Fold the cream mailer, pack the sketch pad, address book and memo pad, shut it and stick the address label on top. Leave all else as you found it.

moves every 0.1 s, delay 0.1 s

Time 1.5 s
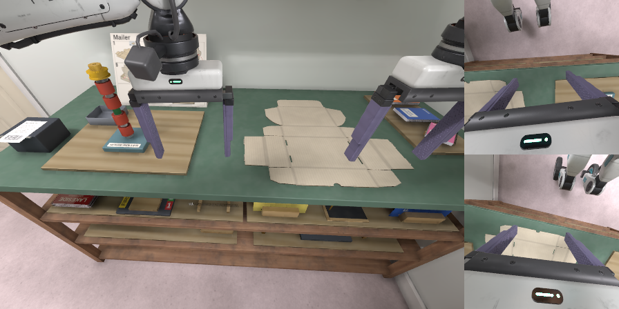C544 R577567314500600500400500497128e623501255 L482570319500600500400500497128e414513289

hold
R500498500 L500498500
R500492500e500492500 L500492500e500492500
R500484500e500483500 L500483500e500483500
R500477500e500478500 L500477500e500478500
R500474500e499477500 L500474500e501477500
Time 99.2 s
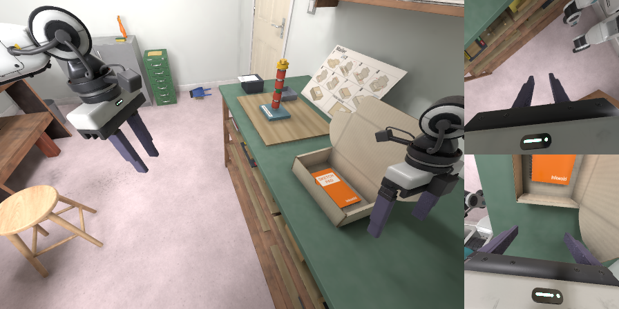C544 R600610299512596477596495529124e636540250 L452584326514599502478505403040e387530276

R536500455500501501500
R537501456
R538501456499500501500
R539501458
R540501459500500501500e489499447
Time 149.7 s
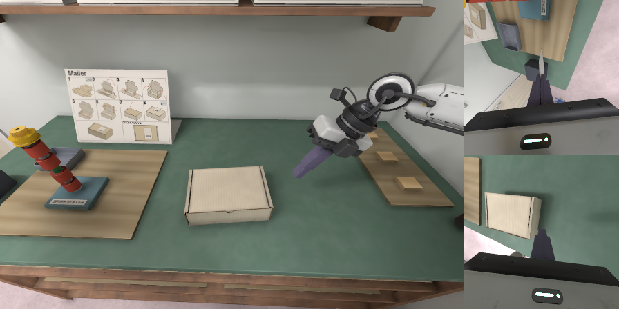C544 R546601332462592506593537506000e624538273 L333584308459581541511549414000e365546209

L563497498494495496500
L563498499494496496500
L563499500493496497500
L563500501493496497500
L563500502494496496500e507475547
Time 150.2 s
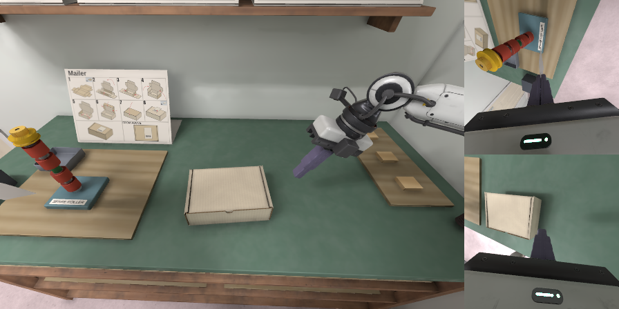C544 R546601332462592506593537506000e624538273 L370581307459587528523539411000e364539223

L563501503495496497500e510472548
L561500504497497498500e515472548
L562502505501500499500
L561502508505502501500
L560502509506503502500
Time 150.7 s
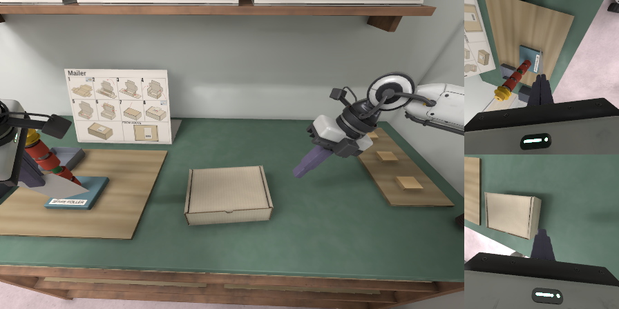C544 R546601332462592506593537506000e624538273 L403581310460589521529534411000e371525249

L559503511506504502500
L560503512507504502500e542477546
L559504512507504502500e551473543
L559504513507503502500e557474538
L558505514507503502500e561479533
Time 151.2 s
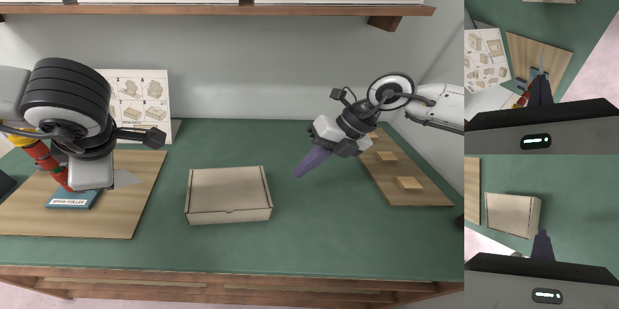C544 R546601332462592506593537506000e624538273 L436582316457583535521547414000e392513276

L557505515507504502500e562487528
L558505515507504502500e561497525
R491504501499500501500 L558505514507504502500e563499519
R480509503498499503500 L558505515507504502500e564500512
R470513504497498504500 L558505515508503502500
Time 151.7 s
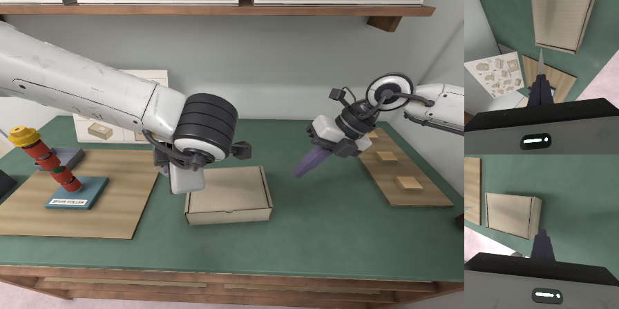C544 R545602332462592506592538506000e623538274 L467585324455575548514559420000e428507291

R464515504496499504500 L557505515508503503500
R463515504496499504500 L553507514507504503500
R465514504497499504500 L547511512506504502500
R471512503498499503500 L530517508
R478509503499499503500 L512521504
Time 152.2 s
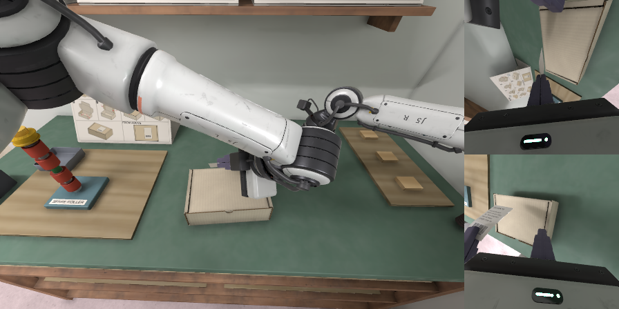C544 R527610334455589498589545506000e612543285 L497589331454565560506570428000e460513292

R487505502 L502515502
L500506501501501500500
R500500500500500500500
R501500500
hold
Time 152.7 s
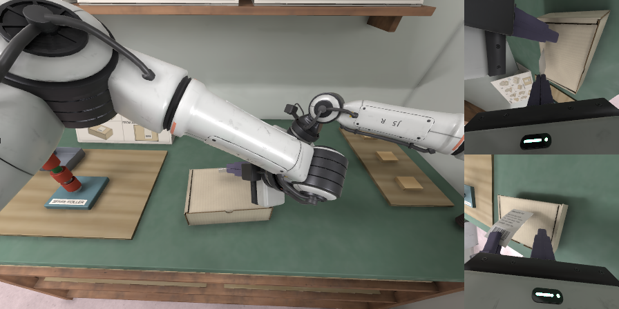C544 R520612335453588497588547506000e608545288 L501595332454564561505571430000e464518293

hold
R500506500 L501512497
R500512501 L501525493
R501515502 L502529489e504525505
R501513502 L501526486e502526505
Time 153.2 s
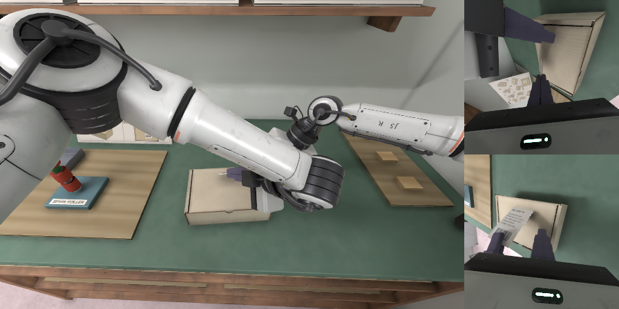C544 R520615335453588497588547506000e608546288 L501600330454564561505571430000e466521293

R500508501 L501524487e502522503
L501523491e503522502
L500522495e499525503
L500520497499500500514
L500512499
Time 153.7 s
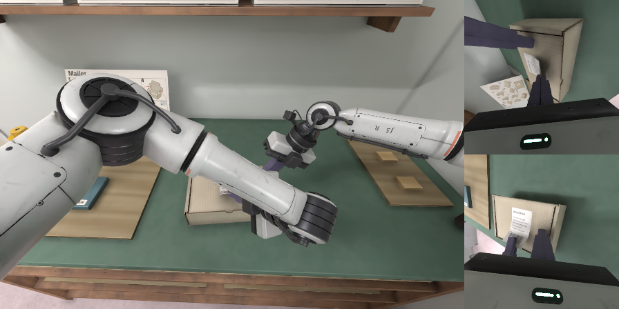C544 R521618336453588497588548506000e608548288 L501614325454564561505571430000e467535295

hold
hold
hold
hold
hold
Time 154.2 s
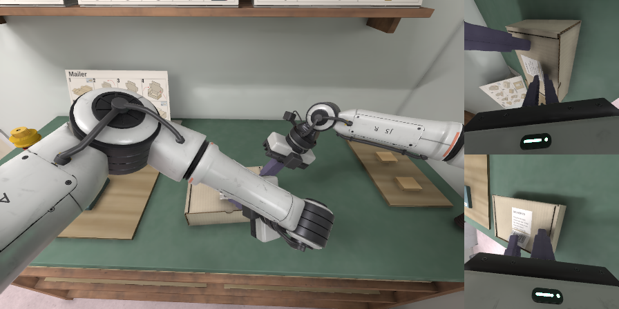C544 R521618336453588497588547506000e608548288 L501616325454563562505572431013e467537295

hold
L501501488e497505501
L501496481498500499487e497504501
L501491487
L500484505
L498489523
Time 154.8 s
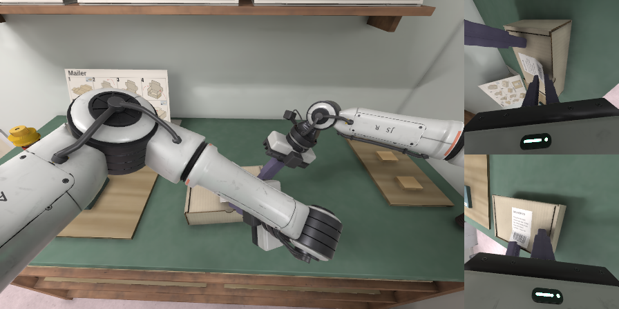C544 R521617336453588497588547506000e608547288 L502613320455564562506571430008e467537295

L497496536
L496502544
L497505545
L497507541
L497509534
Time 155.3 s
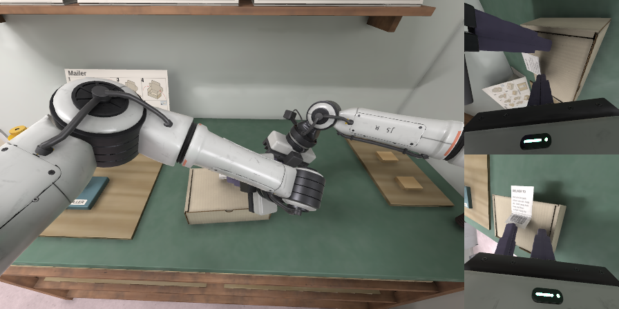C544 R521617336453588497588548506000e608547288 L500611339454565561506570429000e463535296

L497515525
L498520514
L498518500
L499513489
L500508481
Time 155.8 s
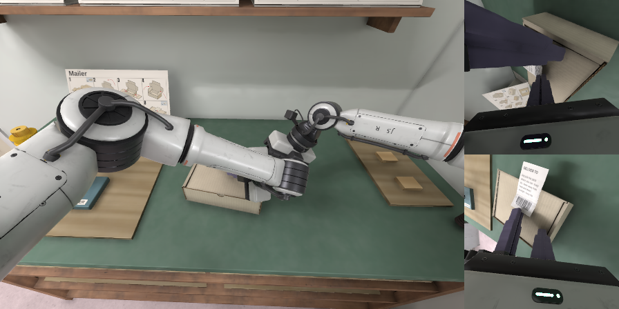C544 R521617338451587498587549506000e608548288 L500615347457565563506571430002e463538297

L501508474
L503508471
L506508471
L506508471
L506508471
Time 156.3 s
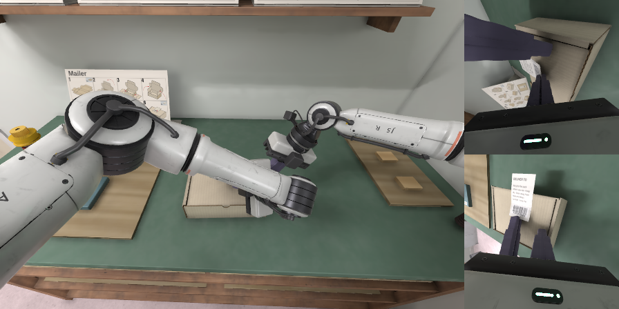C544 R521617335453588496588547506000e608547288 L499616338453562563506573432001e465538296

L503509474
L502509476
L502508483
L501508492496500500500
hold
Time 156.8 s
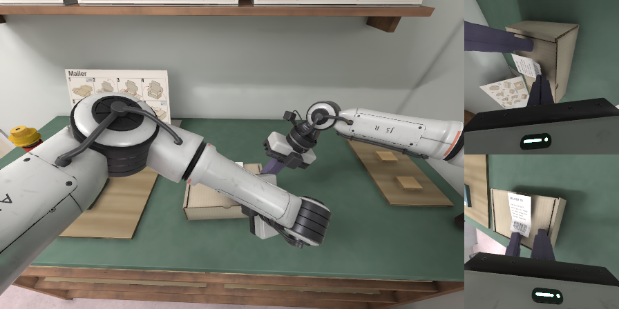C544 R521617335453588496588547506000e608547289 L501616327454563563506573432001e466539296

hold
L500503496
L500500494
L500499493
L499500492
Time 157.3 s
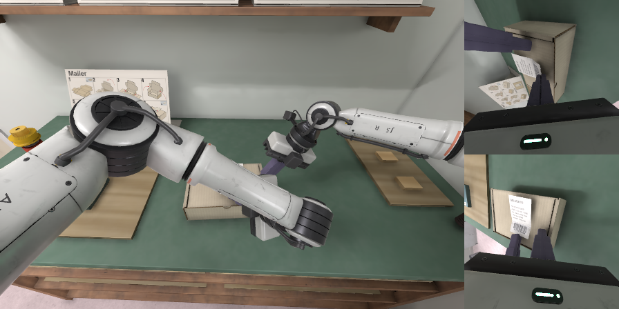C544 R521617335453588496588547506000e608547288 L501616326454564562506572431001e466538296

L498501491
L498501492
hold
hold
hold
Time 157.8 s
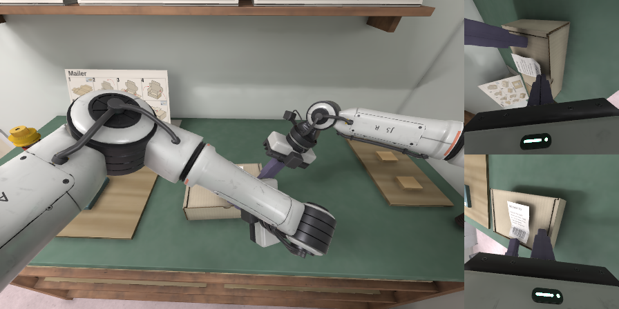C544 R521617336453588496588547506000e608547288 L501615322454564562506571430000e466538296

L500502499499500500513
hold
hold
hold
hold
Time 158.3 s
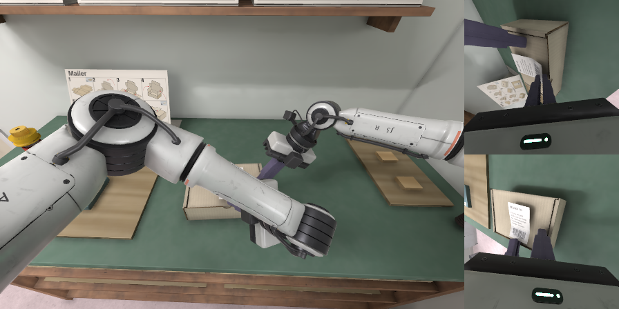C544 R521617336453588496588547506000e608547288 L501615322454564562506571430013e466538296

L500502500
L502499497
L506494492
L509490489e503501499
L508489490e502508500
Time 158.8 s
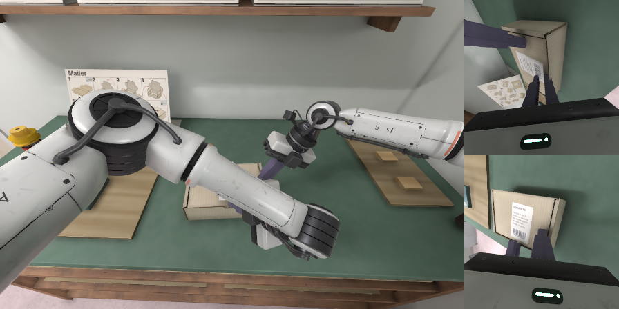C544 R521617336453588496588547506000e608547288 L502614320454565561506571430014e467537295

L505492493e501508500
hold
hold
L500500501
hold
hold
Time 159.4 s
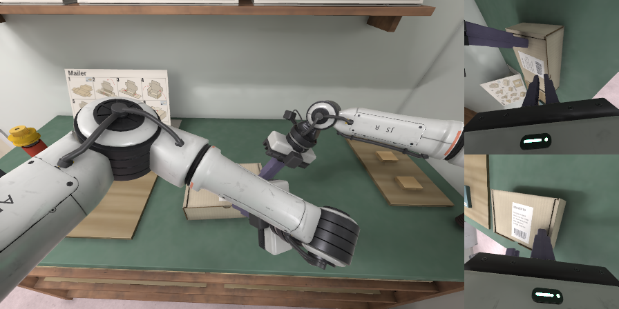C544 R521617336453588497588547506000e608547288 L504610317454565561506571429014e467540295

L494499512500501500487e496486501
L488497524e489480503
L489499533500501500500
L492502538
L495505543
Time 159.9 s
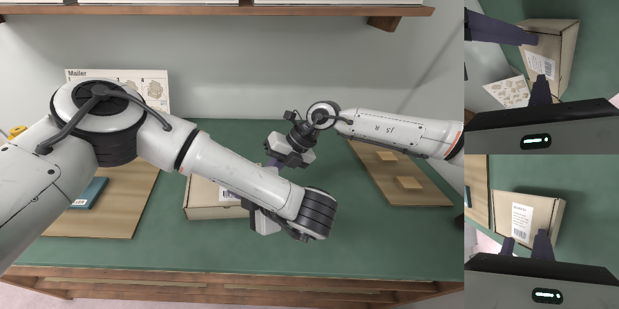C544 R521617336453588497588547506000e608547288 L501609326455564562505571430000e464534296

L497507545e492507502
Re499499501 L498508542e494511502
L498508536
L499512523
L500517509
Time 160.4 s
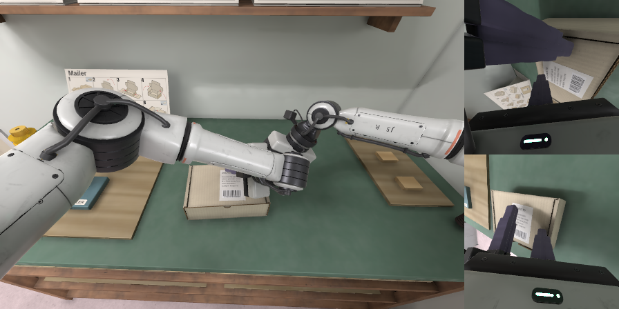C544 R521617336452588497588548506000e608547288 L499613349456565562505571430000e462538297

L500514496499500501500
L501508484
L502507476
L504508472
L505509472
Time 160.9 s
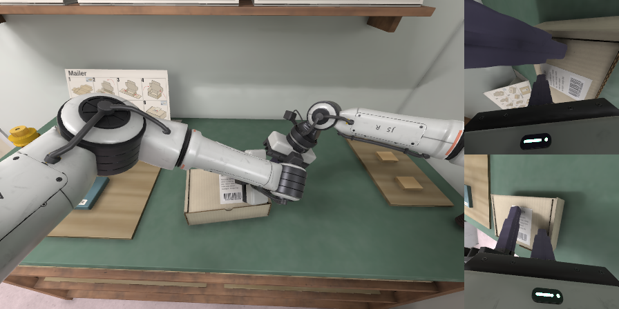C544 R521617336452588496588548506000e608547288 L498615345455563564504573431000e461540297

L505509471
L504509470
L503509470e505500499
L503509471e505500499
L503509472e504502500
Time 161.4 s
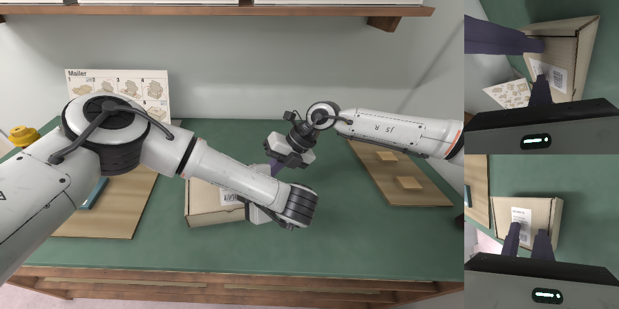C544 R521617335453588496588548506000e608547288 L499616334455562564504573432000e463539297

L503509479e503503499
L502509487
hold
hold
L501502496
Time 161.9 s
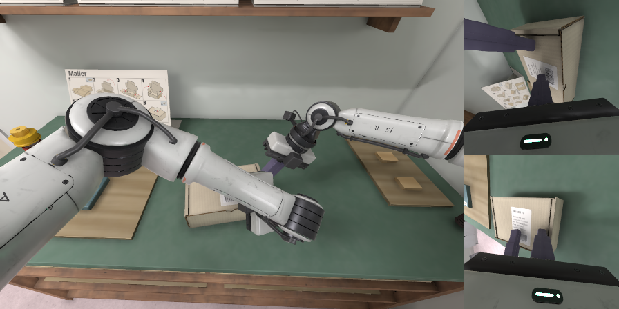C544 R521618335453588496588548506000e608547288 L500616330455562564504573432000e464539296

L500498498
L501498494
L502500489
L502505491
L501508496
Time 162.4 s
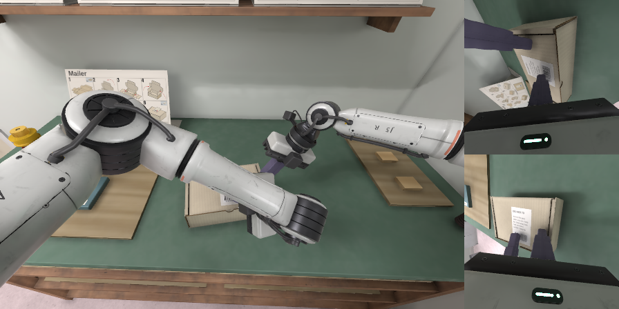C544 R521617336453588496588548506000e608547288 L500615327456564562504571430000e464538296

L501507495
L501506490
L502506486
L503507484
L503507488
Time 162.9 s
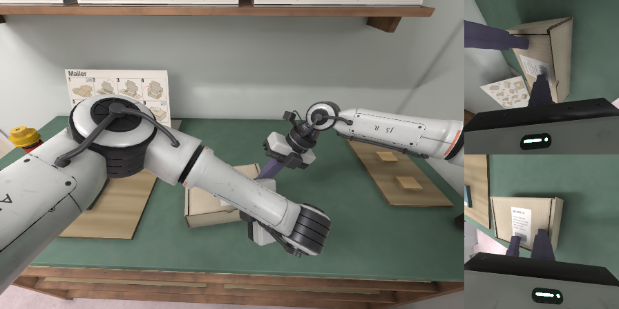C544 R521618335453588496588548506000e608547288 L500616324455563564504573431000e465539296

L502507492
hold
hold
R501491502 L500491494
R504476502501500499540 L495478493497499499540
R513464499501499497540 L479471493498495496540e478467504
